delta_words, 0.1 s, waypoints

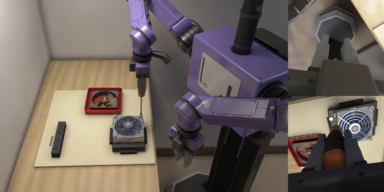R 6 722 927, -1 100 1, 6 1 -100, 30. L 137 764 617, 0 100 0, -68 0 73, 26. Camera 948, 1 64 77, 100 -2 0

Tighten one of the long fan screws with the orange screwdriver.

R left 1 down 4 cw 31 close 9 L left 1 down 1 near 1 tipaway 0
